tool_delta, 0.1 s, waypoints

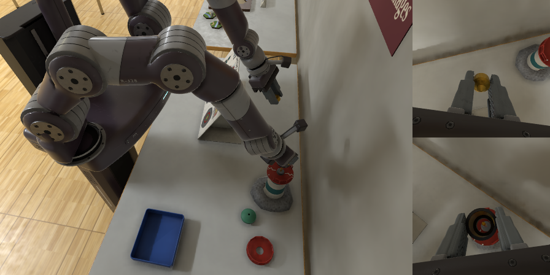R 226 655 448, 51 78 36, 58 -1 -82, 43. L 219 615 653, 52 85 -10, -51 21 -83, 24. Base. Camera 917, -2 78 62, 100 3 0

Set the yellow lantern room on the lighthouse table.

R517504475500499501494 L500500500500500500491 B501500500
